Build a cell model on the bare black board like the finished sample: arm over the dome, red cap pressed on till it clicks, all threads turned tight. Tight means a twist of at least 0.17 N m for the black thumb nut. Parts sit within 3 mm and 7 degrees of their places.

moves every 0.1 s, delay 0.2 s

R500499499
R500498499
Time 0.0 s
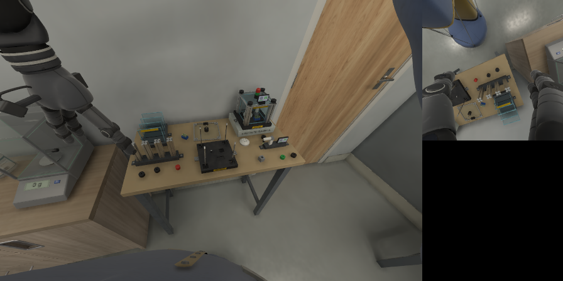C545 R425563318500600500404500528153t500408677i515590678m485590678e534456320 E516545

R500495499e501497501
R500491499e501492501
R500487499e500487501
R500483498e500484501
R500479498e501481501
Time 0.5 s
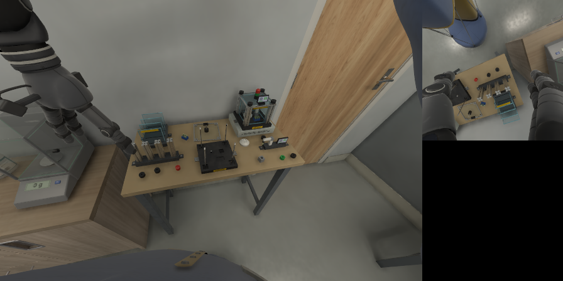C545 R425563318500600500404500528153t500408677i515590678m485590678e534455320 E516545

R500476499e501479500
R500472499e501477498
R499475499e501478499
R499477499e501479500
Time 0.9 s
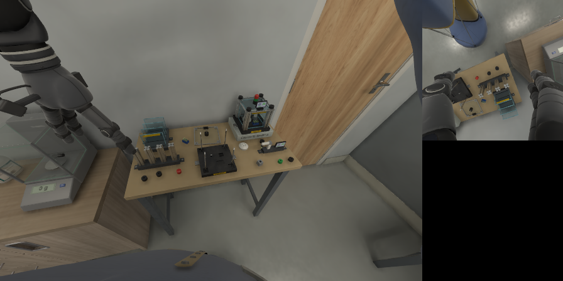C545 R425562318500600500404500528153t500408677i515590678m485590678e535454319 E516545

R500478499e501480501
R500478499e501480501
R500480499e501481502
R500478499e501480501
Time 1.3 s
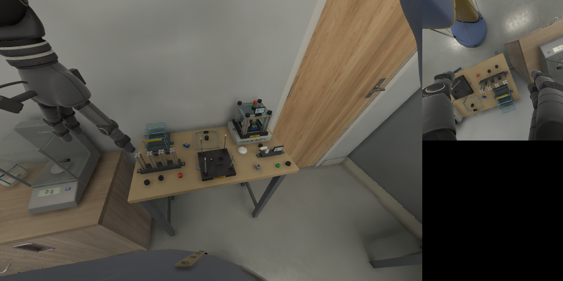C545 R425561318500600500404500528153t500408677i515590678m485590678e535454319 E516545

R500479498e501480501
R500479498e500480501
R500478499e501480501
R500478499e501480501
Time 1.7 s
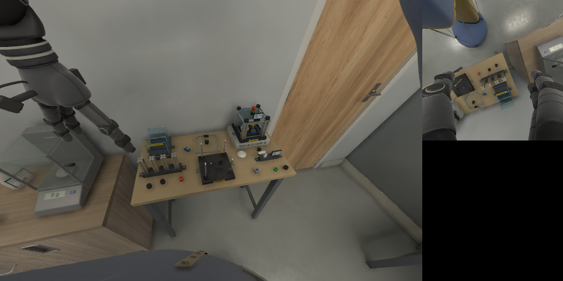C545 R425561317500600500404500528153t500408677i515590678m485590678e535454319 E516545

R500479499e501480501
R499478498e500479501
R499477499e500479501
R500477499e501479501
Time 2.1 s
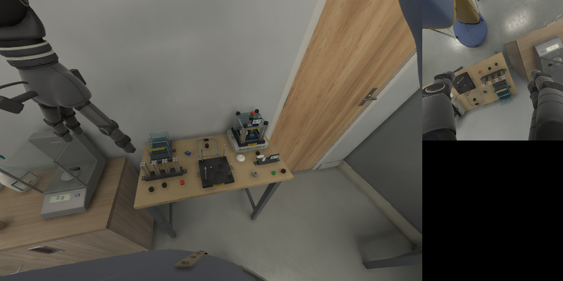C545 R425561318500600500404500528153t500408677i515590678m485590678e535454319 E516545

R500479499e501480501
R500478498e501479500
R500479498e501480501
R500478499e501480501
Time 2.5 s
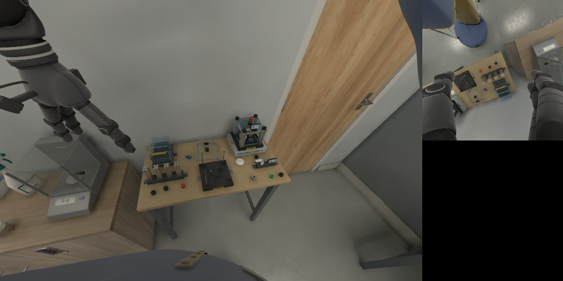C545 R425561318500600500404500528153t500408677i515590678m485590678e534454319 E516545

R500478499e501480501
R500478499e501480501
R500479498e501480501
R500479498e501480501
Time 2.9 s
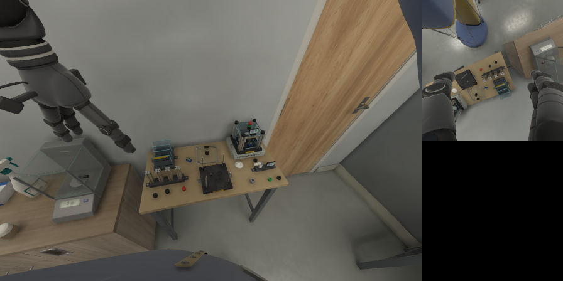C545 R425561318500600500404500528153t500408677i515590678m485590678e535454319 E516545

R500478498e501480501
R499478499e501479501
R499478499e501479501
R500478499e501479501
